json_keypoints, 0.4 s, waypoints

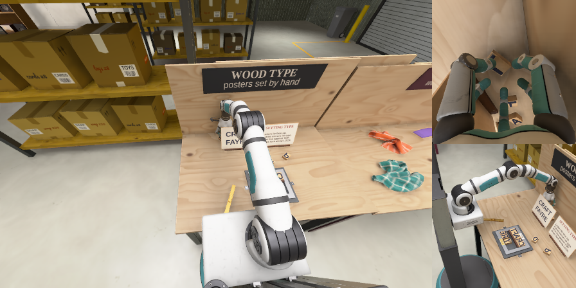R 768 29 48, 0 0 -100, 29 -96 0, 56, tips 0 -37 146, 34 -11 146, 21 29 147, -21 29 146, -34 -11 146. Base. Camera 21 179 835, 64 -7 -77, -11 -99 0
{"arm": {"points": [768.1, 28.1, 168.4, 757.2, 65.1, 48.6, 779.5, -8.0, 48.3], "thumb": [0.0, -36.5, 146.2], "index": [34.3, -10.8, 146.1], "middle": [21.3, 29.3, 146.7], "ring": [-21.1, 29.0, 146.4], "little": [-34.1, -11.0, 146.1]}, "base": [0.0, 0.0, 0.000]}

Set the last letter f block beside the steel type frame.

{"arm": {"points": [764.1, -91.3, 166.7, 753.0, -54.5, 46.7, 775.5, -127.9, 46.7], "thumb": [0.0, -36.8, 146.3], "index": [34.7, -10.9, 146.2], "middle": [21.1, 29.6, 146.1], "ring": [-21.5, 29.1, 146.5], "little": [-34.5, -11.0, 146.2]}, "base": [-0.1, 0.0, 0.000]}
